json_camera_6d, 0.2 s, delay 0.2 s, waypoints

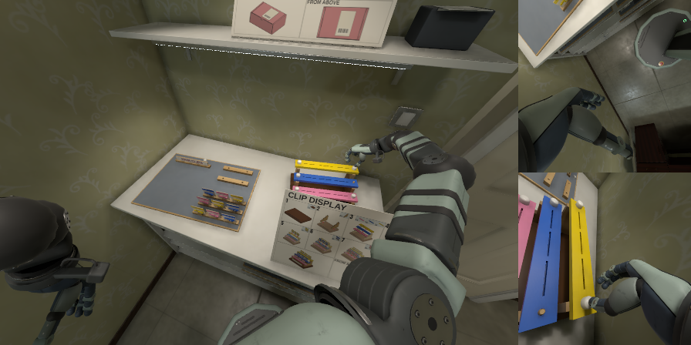R 426 -45 789, 1 68 73, -59 -59 56, 25, tips 12 21 104, 20 58 106, 6 58 105, -8 34 55. L -317 256 282, -9 98 -16, 27 -13 -95, 81, tips 13 10 103, 18 -89 104, 3 -90 105, -11 -90 102. Base. Head -26 47. Camera 718, 0 -68 -73
{"right": {"position": [0.426, -0.045, 0.789], "rotation": [-0.810, 0.433, -0.396, -0.587, -0.587, 0.558], "gripper": 0.025, "thumb": [0.012, 0.021, 0.104], "index": [0.020, 0.058, 0.106], "middle": [0.006, 0.058, 0.105], "ring": [-0.008, 0.034, 0.055]}, "left": {"position": [-0.317, 0.256, 0.282], "rotation": [0.958, 0.133, 0.255, 0.271, -0.129, -0.954], "gripper": 0.081, "thumb": [0.013, 0.010, 0.103], "index": [0.018, -0.089, 0.104], "middle": [0.003, -0.090, 0.105], "ring": [-0.011, -0.090, 0.102]}, "base": [0.000, 0.000, 0.000], "head": [-0.449, 0.821]}

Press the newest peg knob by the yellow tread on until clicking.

{"right": {"position": [0.429, -0.051, 0.784], "rotation": [-0.806, 0.427, -0.409, -0.591, -0.589, 0.551], "gripper": 0.026, "thumb": [0.013, 0.021, 0.104], "index": [0.020, 0.058, 0.105], "middle": [0.006, 0.058, 0.105], "ring": [-0.008, 0.035, 0.054]}, "left": {"position": [-0.315, 0.253, 0.284], "rotation": [0.957, 0.135, 0.256, 0.273, -0.128, -0.953], "gripper": 0.081, "thumb": [0.013, 0.010, 0.103], "index": [0.018, -0.089, 0.104], "middle": [0.003, -0.089, 0.105], "ring": [-0.011, -0.090, 0.102]}, "base": [0.000, -0.001, 0.000], "head": [-0.449, 0.821]}
